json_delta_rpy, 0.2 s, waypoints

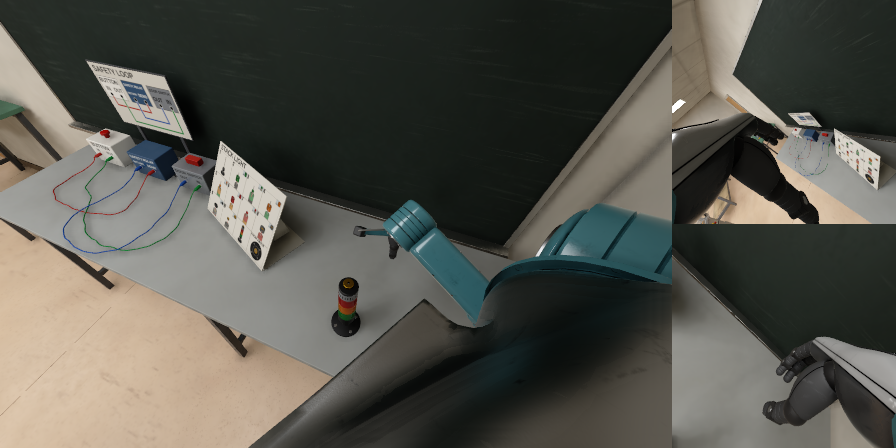R 306 -414 284, 0 0 -100, 51 -86 0, 41, tips 16 19 124, 24 74 125, 6 74 125. L 343 -66 979, 21 -1 -98, -98 0 -21, 96, tips 15 12 123, 21 -106 124, 4 -106 125. Base. Camera 76 -48 827, 52 -41 -75, -61 -79 0

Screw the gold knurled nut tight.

{"done": true}
